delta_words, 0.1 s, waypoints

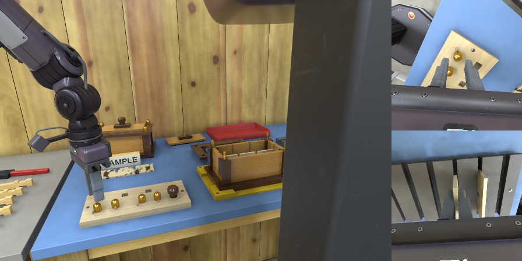R 452 284 758, 0 100 0, 27 0 -96, 5. L -238 287 491, 1 100 0, -66 0 75, 27. Base. Camera 351, -1 29 96, 100 4 0

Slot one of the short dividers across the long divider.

R left 1 up 40 tipaway 0 close 5 L right 0 B500499500
